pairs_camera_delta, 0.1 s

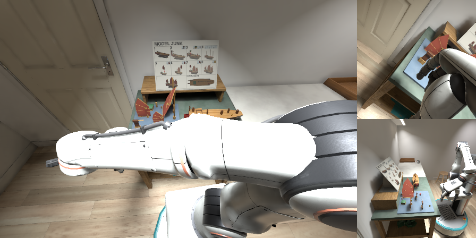R -247 155 573, 4 68 73, -13 -72 68, 76, tips 22 -3 177, 22 128 178, 9 62 106, -14 57 94, -30 55 85. Base. Head -8 47. Camera 648, 0 -68 -73

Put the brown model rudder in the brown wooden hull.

position x=+0 y=-22 z=+18 rotation rx=+1.0 ry=+1.9 rz=-1.0 grip=-17 thumb thumb_x=-1 thumb_y=+13 thumb_z=+0 index index_x=-1 index_y=-14 index_z=+0 middle middle_x=+0 middle_y=+0 middle_z=+0 ring ring_x=+0 ring_y=+0 ring_z=+0 little little_x=+0 little_y=+0 little_z=+0 | base forward=+0 left=+0 turn_left=+0.0
